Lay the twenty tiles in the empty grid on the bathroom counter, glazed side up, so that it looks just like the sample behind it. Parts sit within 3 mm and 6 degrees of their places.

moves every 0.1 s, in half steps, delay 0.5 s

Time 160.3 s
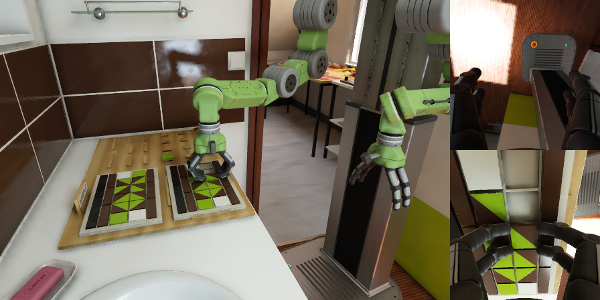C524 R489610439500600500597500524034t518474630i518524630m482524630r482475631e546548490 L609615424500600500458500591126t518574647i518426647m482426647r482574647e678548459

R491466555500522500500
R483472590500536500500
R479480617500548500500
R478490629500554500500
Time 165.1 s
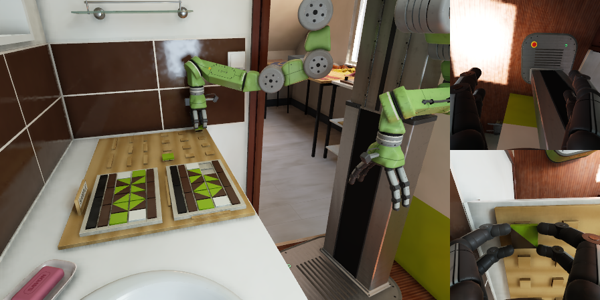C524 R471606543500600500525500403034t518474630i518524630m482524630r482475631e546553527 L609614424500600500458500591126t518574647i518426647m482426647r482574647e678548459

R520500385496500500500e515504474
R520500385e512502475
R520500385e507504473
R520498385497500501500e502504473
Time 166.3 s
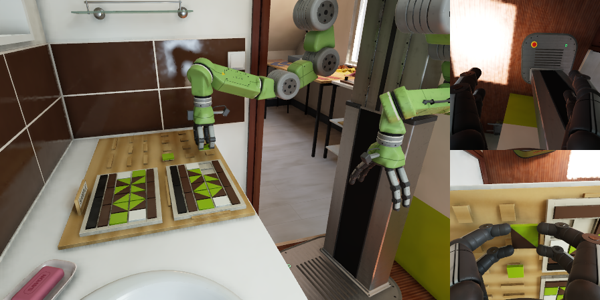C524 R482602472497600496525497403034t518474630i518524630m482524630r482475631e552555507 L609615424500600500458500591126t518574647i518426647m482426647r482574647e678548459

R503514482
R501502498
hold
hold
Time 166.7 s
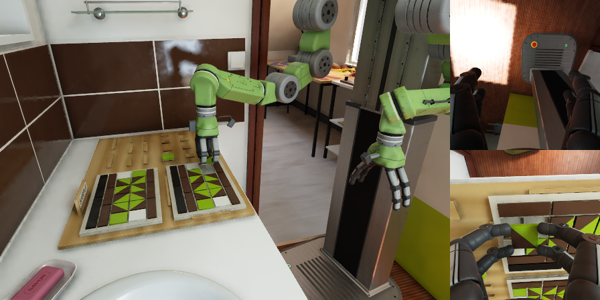C524 R486605451497600495525496403034t518474630i518524630m482524630r482475631e549556498 L609615424500600500458500591126t518574647i518426647m482426647r482574647e678548459

hold
hold
R499500504
hold
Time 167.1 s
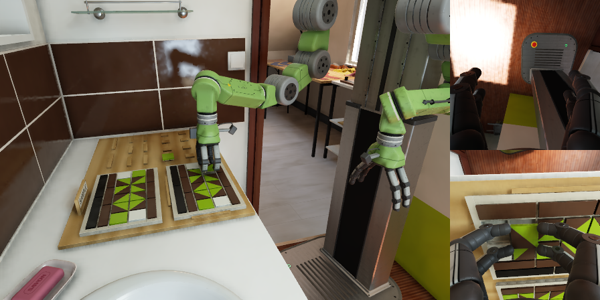C524 R486607449497600494525495403034t518474630i518524630m482524630r482475631e549557497 L609615424500600500458500591126t518574647i518426647m482426647r482574647e678548459

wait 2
R504504501499500502500
R504510501
R506512502
R503508503
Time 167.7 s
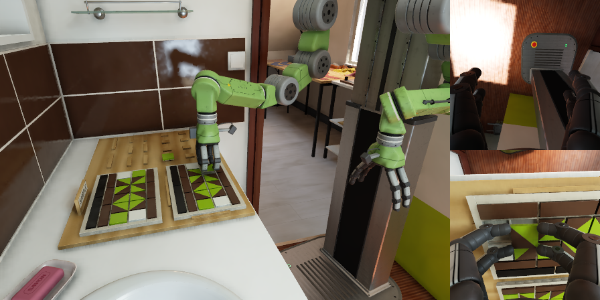C524 R486607449497600494525495403034t518474630i518524630m482524630r482475631e549557498 L609615424500600500458500591126t518574647i518426647m482426647r482574647e678548459

R502506501506500496500
R498504499511500494500m500493497
R500502500510500496500
R500500500505500498500
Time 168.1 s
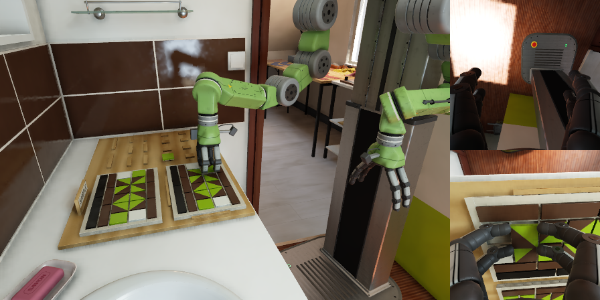C524 R486609449496600494525495403034t518474630i518524630m482524630r482475631e550558498 L609615424500600500458500591126t518574647i518426647m482426647r482574647e678548459

hold
hold
Rt500502499i500495498m500494498r500506498
Rt500501499i500498499m500498499r500502499
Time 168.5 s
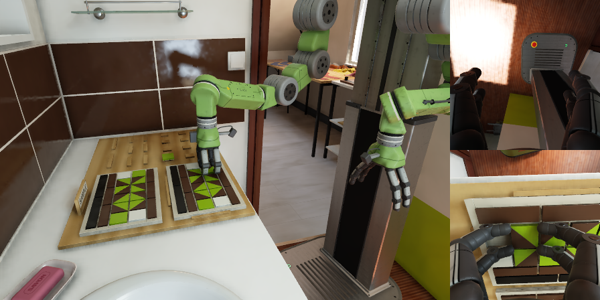C524 R486610449499600499525499403034t518474630i518524630m482524630r482475631e548556496 L609615424500600500458500591126t518574647i518426647m482426647r482574647e678548459

Rt500499500i500501500m500501500r500499500
Rt500498500i500502500m500502500
Rt500497500i500503500m500503500r500497500
R502498501t500494500i500506500m500506500r500494500
R502490501i500506500m500506500r500494500
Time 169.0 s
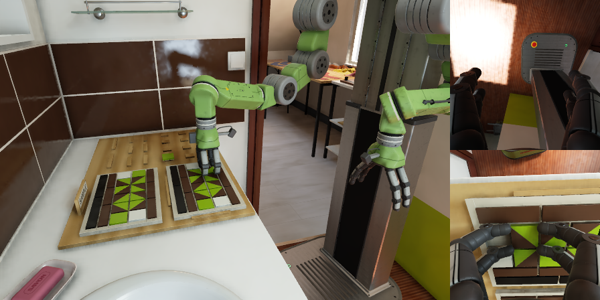C524 R486610449500600500525500403034t518474630i518524630m482524630r482475631e547556496 L609615424500600500458500591126t518574647i518426647m482426647r482574647e678548459

R499480504r500495500
R481470514
R463466528
R437470544
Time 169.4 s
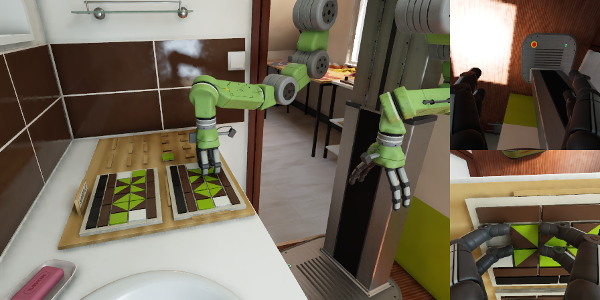C524 R486610449500600500525500403040t518471630i518527630m482527631r482473631e547556496 L609615424500600500458500591126t518574647i518426647m482426647r482574647e678548459

R421480559
R411490566
R411496566
R411506566
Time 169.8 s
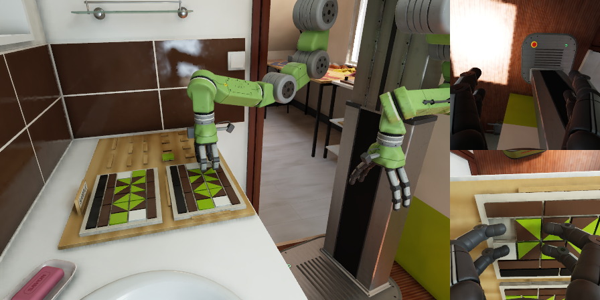C524 R483604452499600500525500403048t518468630i518531630m482532631r482468631e545553496 L609615424500600500458500591126t518574647i518426647m482426647r482574647e678548459

R415512563e438472514
R431526550
R452536535
R477528519
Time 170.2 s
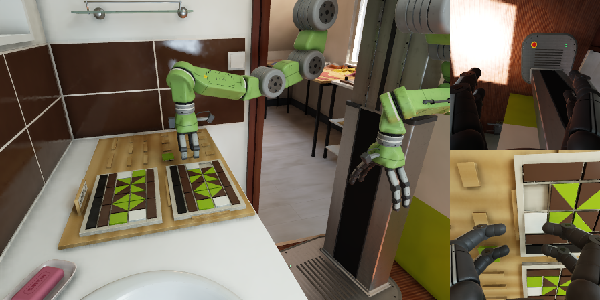C524 R465602465500600500525500403048t518468630i518531630m482532631r482468631e534549498 L609615424500600500458500591126t518574647i518426647m482426647r482574647e678548459

hold
hold
hold
R503500499
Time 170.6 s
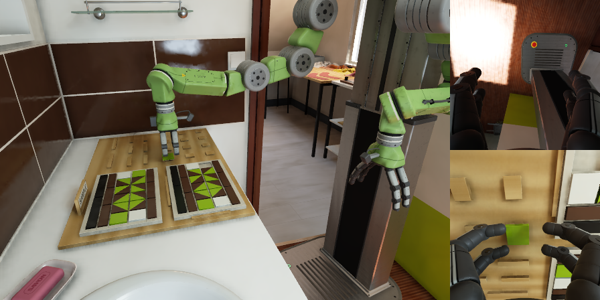C524 R450607476501600500525500403048t518468630i518531630m482532631r482468631e523545500 L609615424500600500458500591126t518574647i518426647m482426647r482574647e678548459

hold
R502504501t500506500i500495500m500494500r500506500
R502510501500498500500t500511500i500490500m500489500r500511500
R502512501t500503500i500496499m500496499r500504499
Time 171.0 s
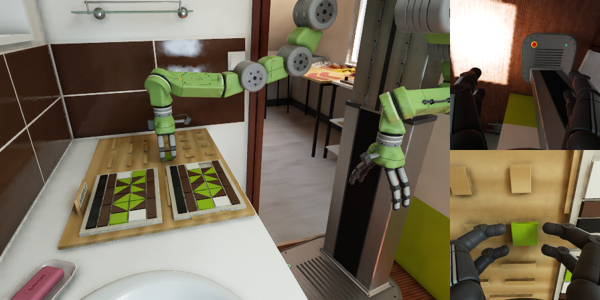C524 R449609477500600500525500403048t518468630i518531630m482532631r482468631e522545501 L609615424500600500458500591126t518574647i518426647m482426647r482574647e678548459

R502504501t500503499i500494498m500494498r500506498
Rt500499500i500499500m500498499r500502499
Rt500502500i500495499m500495499r500506499
Rt500502500m500495499
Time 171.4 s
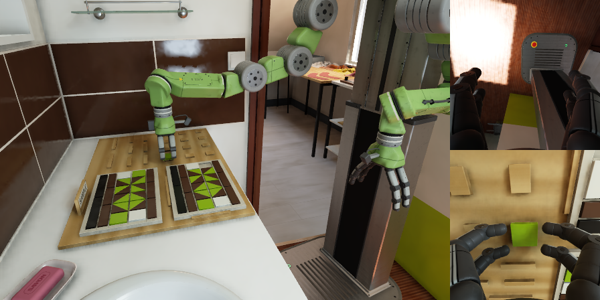C524 R449609477500600500525500403043t518470630i518529630m482529631r482470631e522545501 L609615424500600500458500591126t518574647i518426647m482426647r482574647e678548459

Rr500505499
hold
hold
R502494501
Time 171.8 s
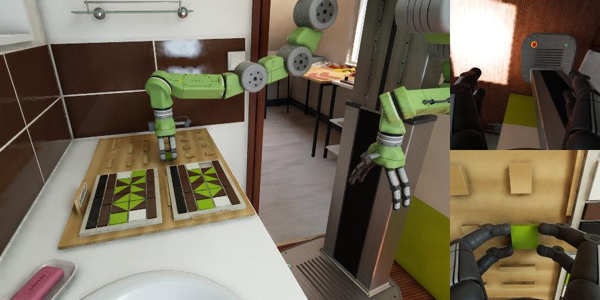C524 R449610476500600500526500403034t518474630i518524630m482524630r482475630e522546501 L609615424500600500458500591126t518574647i518426647m482426647r482574647e678548459

R502482501
R512470496t500502499i500495499m500494498r500506498
R536464486497500501500t500503498i500495498r500507497
R566468470i500494498m500493497
R592476457495500502500
R609488449495500502500
R614502447495500502500
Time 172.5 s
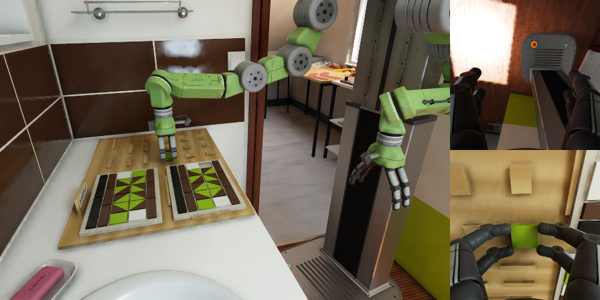C524 R449609477500600500526500403034t518474630i518524630m482524630r482475630e523545501 L609615424500600500458500591126t518574647i518426647m482426647r482574647e678548459

R598516453496500500500
R574528465496500500500
R548528478
R521516491
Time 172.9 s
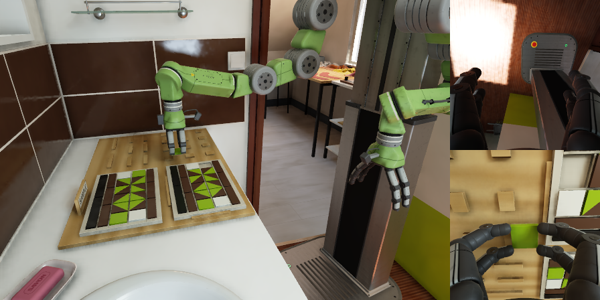C524 R464602470498600497526498403034t518474630i518524630m482524630r482475630e538551501 L609615424500600500458500591126t518574647i518426647m482426647r482574647e678548459

hold
hold
hold
R503504499
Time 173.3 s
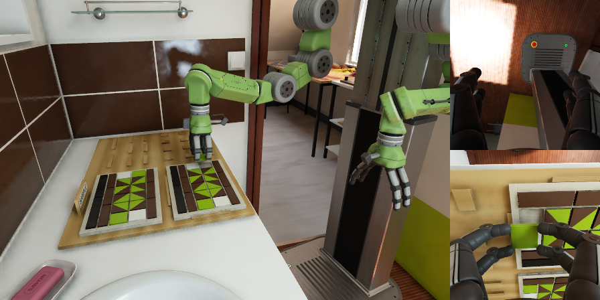C524 R482606460496600494526495404034t518474630i518524630m482524630r482475630e550557503 L609615424500600500458500591126t518574647i518426647m482426647r482574647e678548459

R503510499
R502512501
R501508503
R501506503506502496500
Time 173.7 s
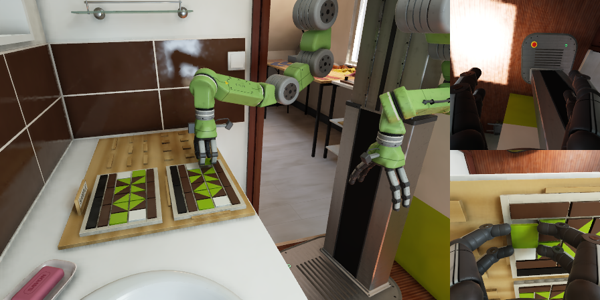C524 R483607460496600494526495404034t518474630i518524630m482524630r482475630e551558503 L609615424500600500458500591126t518574647i518426647m482426647r482574647e678548459

R500504500511502494500
R499502497510500496500
Rt500503499
hold
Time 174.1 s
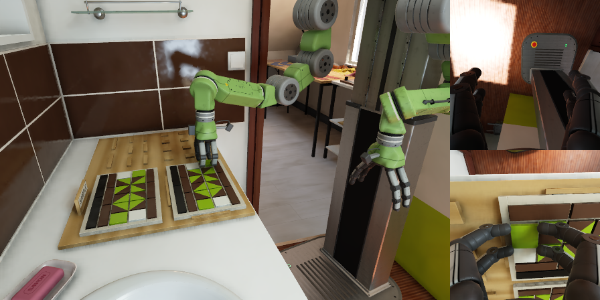C524 R483609460496600494526495404034t518474630i518524630m482524630r482475630e551558503 L609615424500600500458500591126t518574647i518426647m482426647r482574647e678548459

Rr500508497
Rt500502499i500496498m500495498r500506498
Rt500501500i500498500m500498500r500502500
Rt500499500i500501500m500501500r500499500
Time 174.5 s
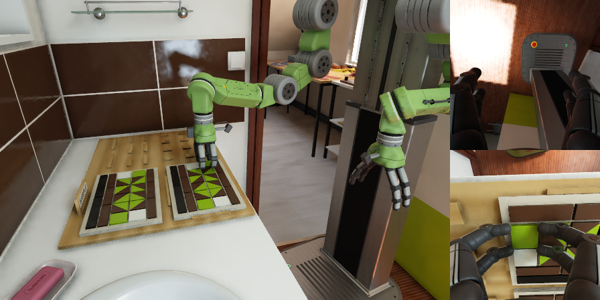C524 R483610460500600500525500403034t518474630i518524630m482524630r482475630e548557500 L609615424500600500458500591126t518574647i518426647m482426647r482574647e678548459

Rt500498500i500502500m500502500
Rt500497500i500503500m500503500r500497500
Rt500494500i500506500m500506500r500494500
Ri500506500m500506500r500494500
R502490501
R501478503
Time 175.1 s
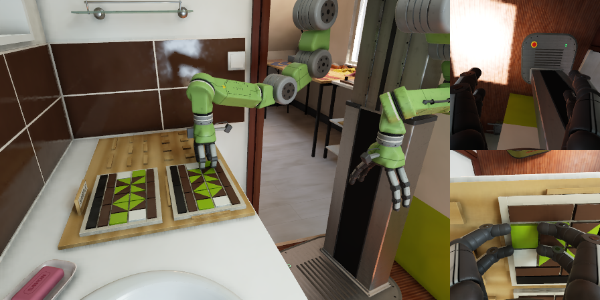C524 R483610460499600500525500403034t518474630i518524630m482524630r482475630e548557500 L609615424500600500458500591126t518574647i518426647m482426647r482574647e678548459

R503462510
R504452521
R510442545
R516438569501500498500
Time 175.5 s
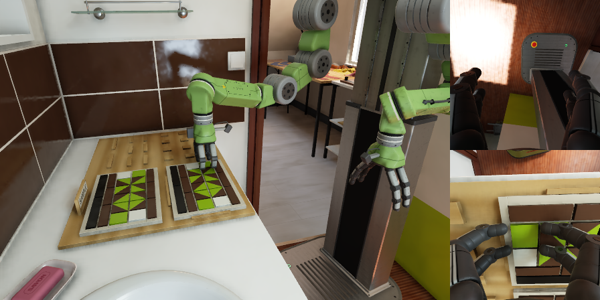C524 R483610460499600500525500403044t518469630i518529630m482529630r482470630e548557500 L609615424500600500458500591126t518574647i518426647m482426647r482574647e678548459

R519444587
R520454596e536468540 Le502500501
R519460598e535472538
R519462594e532480532 Le500498500
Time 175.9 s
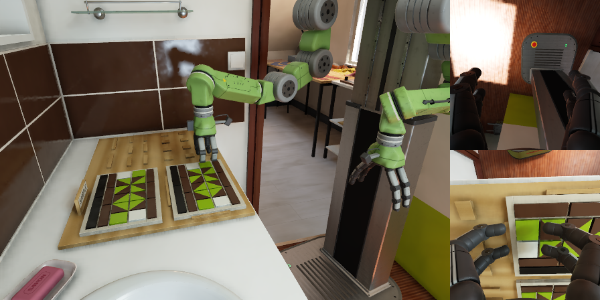C524 R484602463499600500525500403048t518467630i518531630m482532630r482468630e550553503 L609615424500600500458500591126t518574647i518426647m482426647r482574647e678548459

R515470575e523492524
R511482554e514498514
R506490528
hold
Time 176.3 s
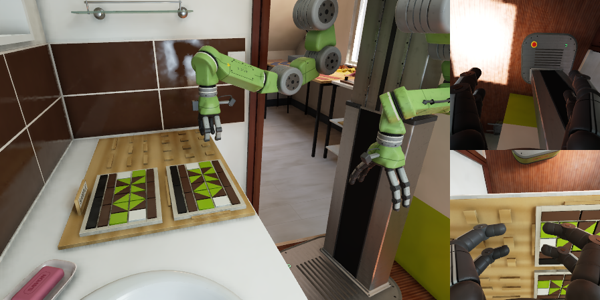C524 R488591481499600499525499403048t518467630i518531630m482532630r482468630e557548511 L609615424500600500458500591126t518574647i518426647m482426647r482574647e678548459

hold
hold
hold
hold
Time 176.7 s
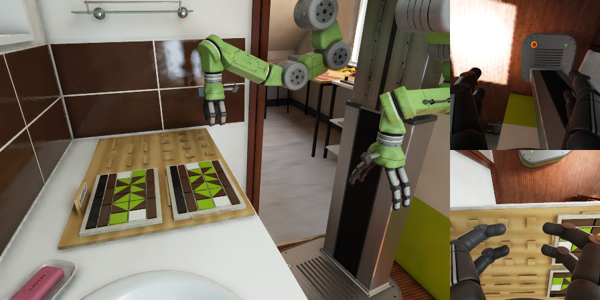C524 R491585495500600499525499403048t518467630i518531630m482532630r482468630e561547514 L609615424500600500458500591126t518574647i518426647m482426647r482574647e678548459

hold
hold
hold
hold
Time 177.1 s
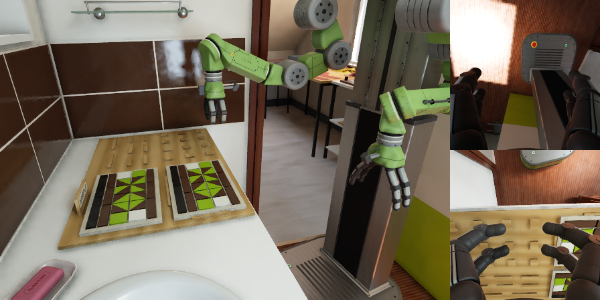C524 R491585495500600500525500403048t518467630i518531630m482532630r482468630e561547514 L609615424500600500458500591126t518574647i518426647m482426647r482574647e678548459

hold
hold
hold
hold
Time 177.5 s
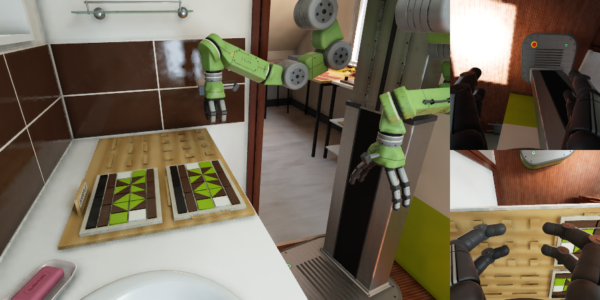C524 R491585495500600500525500403048t518467630i518531630m482532630r482468630e561547514 L609615424500600500458500591126t518574647i518426647m482426647r482574647e678548459

hold
hold
hold
hold
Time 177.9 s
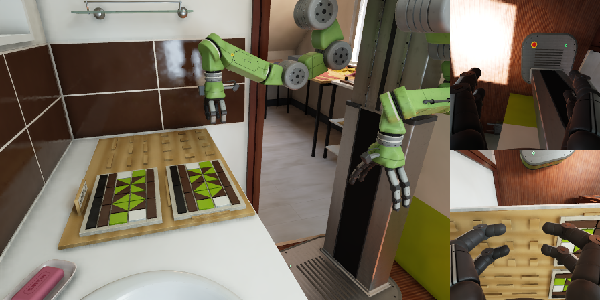C524 R491585495500600500525500403048t518467630i518531630m482532630r482468630e561547514 L609615424500600500458500591126t518574647i518426647m482426647r482574647e678548459

done
